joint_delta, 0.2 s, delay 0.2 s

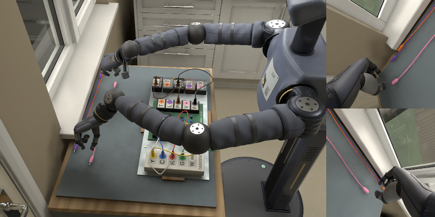R joints 80 16 -75 55 35 -75 29, 756 -185 86, 3 -42 -91, 100 6 0, 9, tips 14 30 124, 15 64 125, 6 44 75, -10 40 66, -22 39 60. L joints 86 20 -88 53 47 -69 31, 764 229 87, 2 42 -91, -100 4 0, 9, tips 15 -30 124, 15 -63 125, 6 -44 74, -10 -40 66, -22 -39 60. Torso joints 632. Base. Camera 445 889 977, 5 -70 -71, -100 -8 1

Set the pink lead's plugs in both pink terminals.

R501458395487420473513499t500500500i499500500m500500500l501500500 L499446399483419464525499t501500501i500500500m500500500r500500500l500500499 T497 B500500500
